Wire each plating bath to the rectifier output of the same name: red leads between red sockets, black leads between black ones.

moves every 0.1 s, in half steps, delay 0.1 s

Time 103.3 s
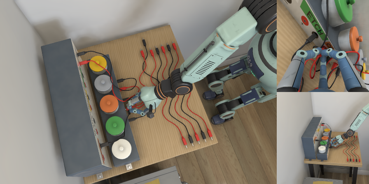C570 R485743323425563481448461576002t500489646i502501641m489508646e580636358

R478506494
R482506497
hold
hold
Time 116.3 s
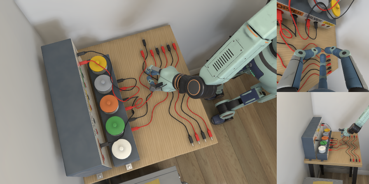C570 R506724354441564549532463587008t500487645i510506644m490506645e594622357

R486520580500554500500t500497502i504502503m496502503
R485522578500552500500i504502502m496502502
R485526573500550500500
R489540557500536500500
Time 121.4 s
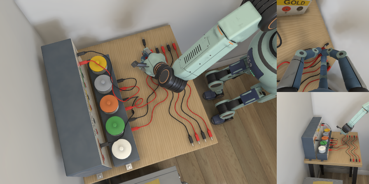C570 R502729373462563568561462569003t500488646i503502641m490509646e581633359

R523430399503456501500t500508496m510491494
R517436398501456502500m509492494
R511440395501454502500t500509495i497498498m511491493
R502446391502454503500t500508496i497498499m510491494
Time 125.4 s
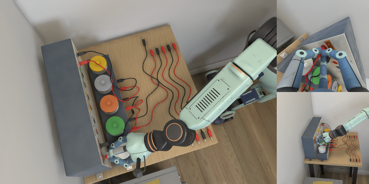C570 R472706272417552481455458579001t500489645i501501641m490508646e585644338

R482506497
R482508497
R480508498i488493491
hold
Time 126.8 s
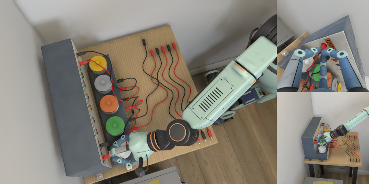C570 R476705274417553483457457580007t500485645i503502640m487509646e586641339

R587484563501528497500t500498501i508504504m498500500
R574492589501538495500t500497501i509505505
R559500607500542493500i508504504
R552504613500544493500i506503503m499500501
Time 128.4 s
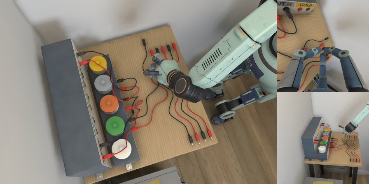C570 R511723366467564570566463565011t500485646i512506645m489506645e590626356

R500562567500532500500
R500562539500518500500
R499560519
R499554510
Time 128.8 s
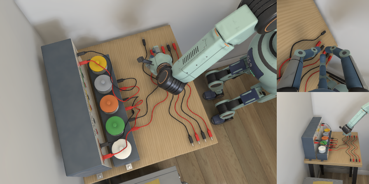C570 R512737379483564575578462550015t500484647i514507646m487507646e580635359

R499534503
hold
hold
R500500500
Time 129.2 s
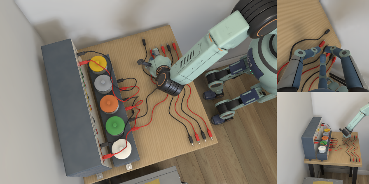C570 R512743380483564575578462550015t500484647i514507646m487507646e577640358

hold
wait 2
R495506519500506500500
R491514537500512500500
R488518544499516498500
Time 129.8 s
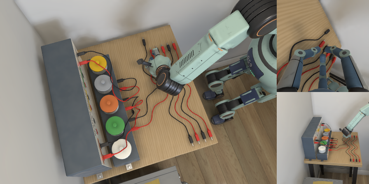C570 R511743382484564575579462549015t500484647i514507646m487507646e576640359

R491520540499514498500
R494522529500508500500
R496526514
R495520503500492500500
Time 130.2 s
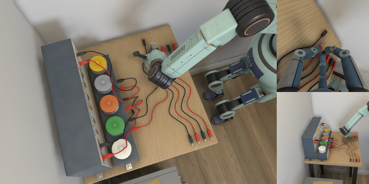C570 R509748390491565576582462542015t500484647i514507646m487507646e572645362

R495512499500484500500
R494506497498482501500
R494504497500482500500
R496504498500480500500
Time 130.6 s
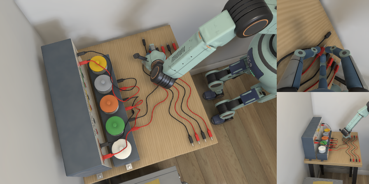C570 R508751390485565575579462549015t500484647i514508646m487508646e572645362

R496506498500482500500
R499506498500490500500t500504498i494497497m506496497
R500506500t500508496i488493493m512492493
R500506500t500511495i485491491m516490491
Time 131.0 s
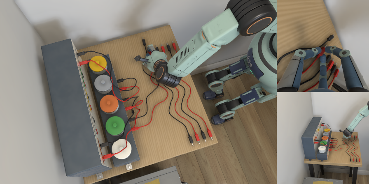C570 R507751390476564573572462558013t500487645i513507646m487509646e573643362

Rm514490491
Rt500509496i493496497
Ri494497497
hold
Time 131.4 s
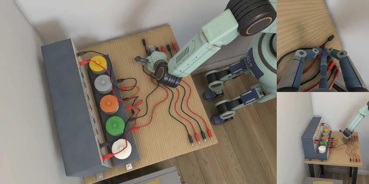C570 R507752389476564573572462558004t500489645i504502641m490509645e573643362

R501494502
R501482502
R502466496t500507496i497498498m511491493
R503454489t500505497i500500501m508492495
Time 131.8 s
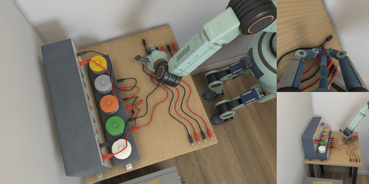C570 R507749390476564573572462558003t500489645i503502641m490509645e574642362

R504450486
R505454488500500500500t500506497
R502472492i499499499
hold
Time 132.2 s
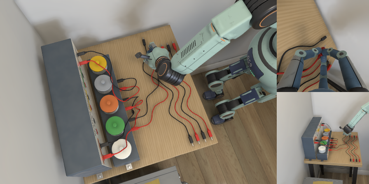C570 R508739387475565572572462558004t500488645i504502642m490509645e578636363

hold
hold
R496478489503486498500
R490454475504472495500
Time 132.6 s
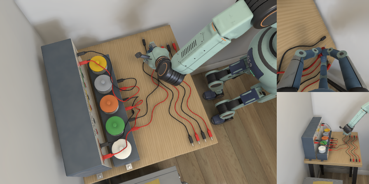C570 R508738387475564572571462559005t500488645i505502642m490509645e579635363

R489434465507460492500
R486424460508454491500
R484422456511450491500
R479424456512450493500
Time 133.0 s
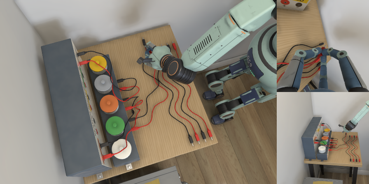C570 R505723378457562565548454575005t500488645i504502642m490509645e587626363

R474432455513450495500
R469440453514450496500m507492495
R459452450514450496500
R451460447513450499500
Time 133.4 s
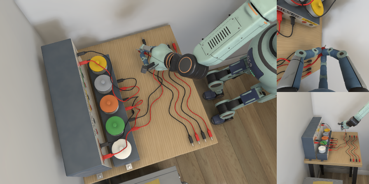C570 R498709368437558552516444582005t500488645i504502642m490509645e596618365

R444472447513450499500i498498498m508492495
R439482445514450501500t500508496i496497497m510491494
R430490443515450503500t500509495i495496496m511490492
R425496442515448503500t500510495m512490492
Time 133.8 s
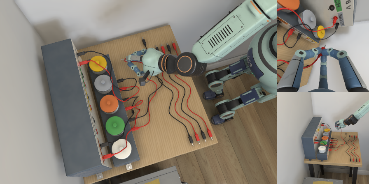C570 R485703355422554532486435575004t500488645i504502641m490509645e597617366

R423498443515450505500
R425502446513454506500
R433508456507466505500
R441514469504478502500
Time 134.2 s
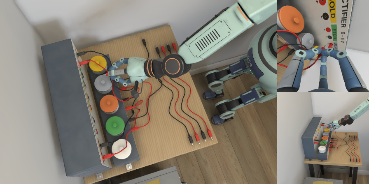C570 R469703342413549509465427559003t500488645i503501640m490509645e590623365

R449520479
R458522487
R474514494
R490504499t500506497i501500501m507492495
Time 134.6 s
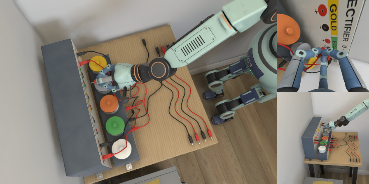C570 R459707338413549504461426556003t500488645i503501640m490509645e583630363

hold
hold
hold
R492500498501496502500
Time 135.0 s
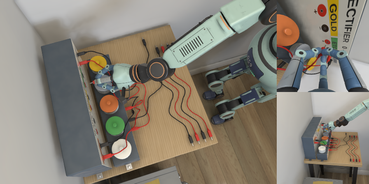C570 R458707338412548503462426556004t500488645i504502641m490509645e582631363

R485500495501494502500
R484500496500496500500
R485498495
R488500495
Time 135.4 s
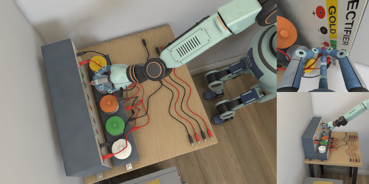C570 R455707337412548501460426554004t500488645i504502641m490509645e581633363

R488500495
R492500498
Rt500508496i499499499m507491495
Rt500509495i497498498m509490494
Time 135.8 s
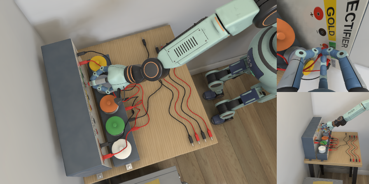C570 R454707337412548501460426554004t500488645i504501641m490508645e579634363

Rt500510495i496497497m510489493
Ri495497497m511489492
hold
Rt500510495i496498498
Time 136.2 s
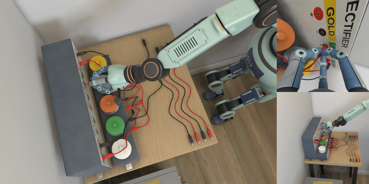C570 R454707337412548501460426554003t500488645i504501641m489508645e579634363

hold
R497500499t500513493i494497496m514488490
R492500498t500517490i489494492m519485486
R485500497501498497500m520485485
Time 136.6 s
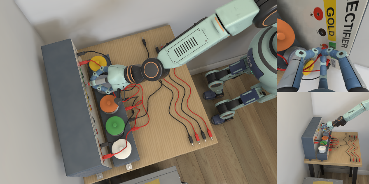C570 R454707336412548501460426554003t500488645i503501641m489508645e579634363

R485500497m520484485
R487502498
R485504497
R483506498
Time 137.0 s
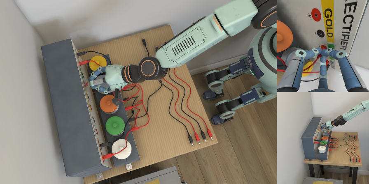C570 R452706336413549501459426554002t500489644i502501640m489508645e578636362

R483506498
R486504499
hold
Rt499517490i491495495m521485485
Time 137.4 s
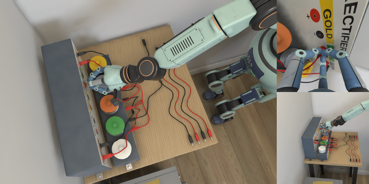C570 R451706336413549501459426554002t500488645i502500640m489507645e577637362

Rt500516491i489494492m522486484
hold
Rt500512493i491496494m517489489
R491506501t500504498i497499498m506496497
R499504503t500499500i501501500m499500500
R514498508t500498500i502501500m498501500
R533490513500502500500i502501500
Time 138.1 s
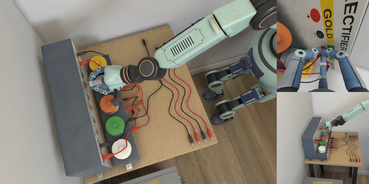C570 R451707336413549500459426554004t500487645i503501640m489508645e578636362

R562480520497510499500
R583474528496518498500i502502501m499500500
R591480542493528495500t500498501i506504504m498500501
R590490556490540494500t500497501i508506505
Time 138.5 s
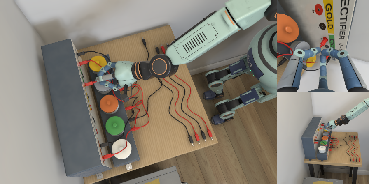C570 R463703340413549505462427558007t500486645i505502640m487509645e586627364

R585500567487548494500t500497501i508505505m498501501
R579506572487550494500t500498501i506504503
R571508572486552496500i504502502
R568512569486552496500m499500500
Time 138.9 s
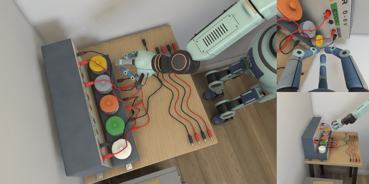C570 R481702354420554527481435573017t500483646i513507645m485509646e596618366

R560518565487552498500i502501501
R552526562486554499500i501501500
R541532559487552501500t500505498i494497497m506496497
R533540557488552503500t500502500i498499500m502499500
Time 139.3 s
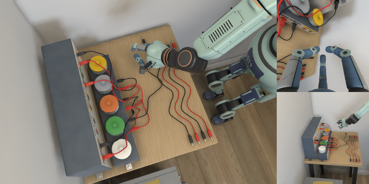C570 R495706369435559548510443582020t500482646i515509646m485509646e598616367

R526546552489552504500t500506497i492495496m508495496
R516552548488552507500t500512494i485491491m515491491
R511556547489552509500t500502499i498499499m502499499
R507558544492552509500t500504498i494497497m506497497
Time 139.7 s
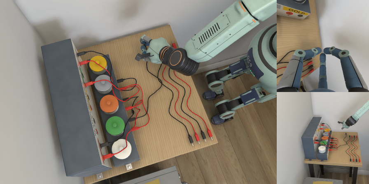C570 R501716381454562564543452577002t500490643i507504642m493504642e591622366

R507560544493550508500t500494504i507505505m493505505
R507560540493544508500
R504562530495530507500
R500562521498516504500
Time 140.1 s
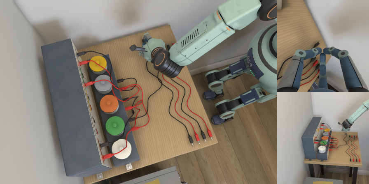C570 R503729391475564573571460559009t500487646i510506645m489506645e581632366

R500560512t500499500
R500552507
R499532503
hold
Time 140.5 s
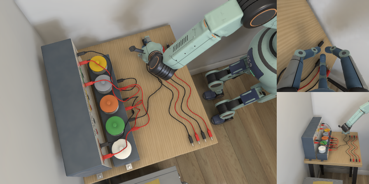C570 R503742394480564574575462554015t500485646i513508647m487508647e574640365

hold
hold
hold
R495508519500498500500
R491516537501496502500
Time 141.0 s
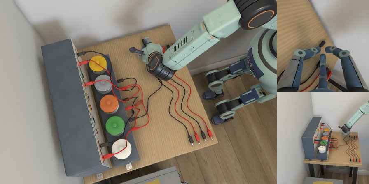C570 R503743394479564574575462554015t500484646i513508647m487508647e574640365

R491518544501496502500
R492516542500496500500
R495522528500496500500
R498526513
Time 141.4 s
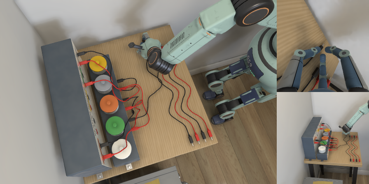C570 R501746403477564573574462556015t500484646i513508647m487508647e572642369

R498524504
R498518501
R500510500
hold
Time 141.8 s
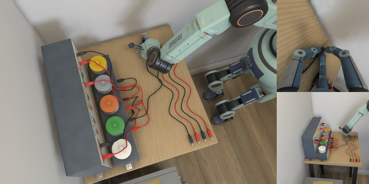C570 R500751404476564573574462556014t500485646i513508647m487508647e570645370

Rm499499500
Ri499499499m501498499
R503506501t500504498i493496496m507495496
Rt500509496i487492493m513491493
Rt500511495i485491491m515490491
R500504500i490494494
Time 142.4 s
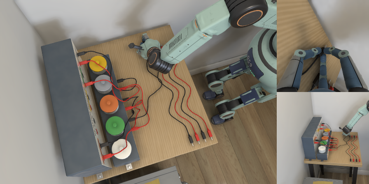C570 R501751404476564573574463557007t500487645i507504643m489508646e570645370

Ri493496496m513489491
R500506500m513488491
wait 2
R501504502
R501494502
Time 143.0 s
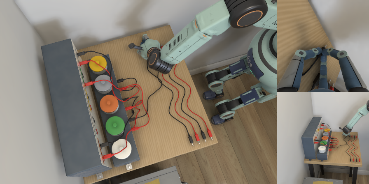C570 R501751404476564573574463556004t500488645i505503642m490509646e570645369

R500482500m512487491
R501466495t500507496i496498498m510488493
R503454489t500506497i500501500m507490494
R504450486
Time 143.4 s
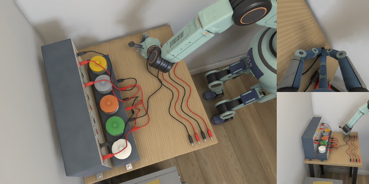C570 R501746404476564573573463557003t500487645i503502641m489508646e571642370

R504454486m508490494
R502470492
hold
hold
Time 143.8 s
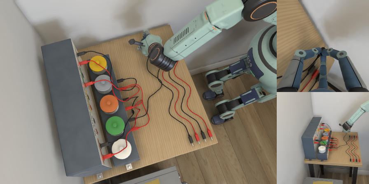C570 R502739401476564573573463557004t500487645i504503642m489508646e575637369

Ri500499500m507489494
R501496497500498500500
R497478488502486496500
R494456473503472494500
R494438462506462490500
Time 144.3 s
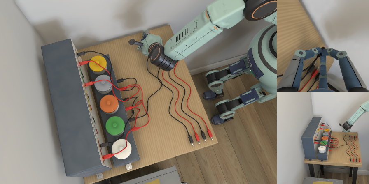C570 R501737400474564573570461560004t500487645i504502642m489507646e577635369

R494426453507454489500t500508496m508489494
R490422450508450491500
R485424451511448491500t500509495i498498499m509488493
R480432449511448491500t500511495i497497498m511487492
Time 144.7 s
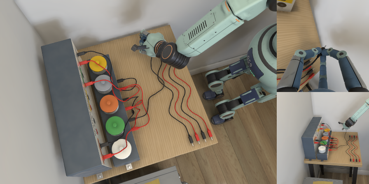C570 R499721391456563564545453576004t500487645i504502642m489507646e588624369

R472440447512450493500t500510495i498499499m509487493
R464450445513450495500t500508496i501500501m508488494
R455460443513450495500i502501501m507489494
R447472440514448496500i501500501m508488494
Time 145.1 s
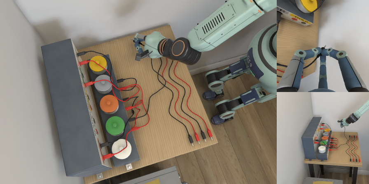C570 R493708379437560549511444582004t500487645i503502642m489507646e596617370

R441480437513448499500
R434488437513448499500t500510495i495498497m510488492
R428494435514448501500t500511494i493497495m512487491
R425498437514450504500i494497496m512486491
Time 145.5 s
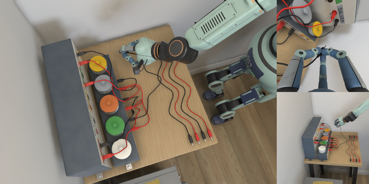C570 R480703364423557529479435573004t500487645i504502642m489507646e595618370

R426498439512452505500i496498498
R433504451508464502500i497498498
R443514466504480502500
R448520477501490502500
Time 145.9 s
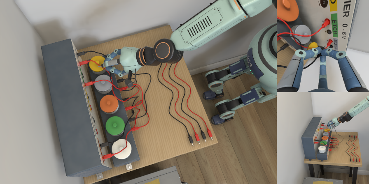C570 R464703351416554508459428557003t500487645i502501641m489507646e588624369

R454520485
R473512493i501500500m510488492
R492504498t499508496i504501502m507489494
hold
